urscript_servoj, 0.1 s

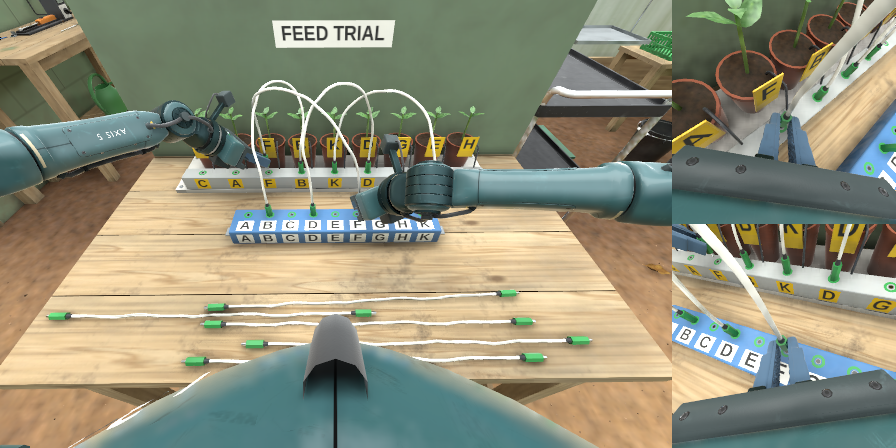R joints 83 38 -101 111 -141 50 63, 529 -53 84, 61 36 -70, 51 -86 0, 12. L joints 86 39 -101 66 -61 36 -37, 667 176 92, 46 -54 -70, -76 -65 0, 12. Torso joints 355. Base. Head 0 48. Camera 108 0 481, 67 0 -74, 0 -100 0
servoj([1.4486, 0.6673, -1.7562, 1.9378, -2.4615, 0.8669, 1.1005]) # right
rq_move(228) # right
servoj([1.5011, 0.6728, -1.7667, 1.1597, -1.0664, 0.6250, -0.6495]) # left
rq_move(228) # left
set_torso([0.355])
set_base([0.000, 0.000, 0.0000])
set_head([-0.0015, 0.8361])

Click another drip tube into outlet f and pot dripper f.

servoj([1.4230, 0.6607, -1.7579, 1.9250, -2.4903, 0.8586, 1.1083]) # right
rq_move(254) # right
servoj([1.4787, 0.6673, -1.7643, 1.1526, -1.0676, 0.6099, -0.6618]) # left
rq_move(254) # left
set_head([-0.0001, 0.8340])
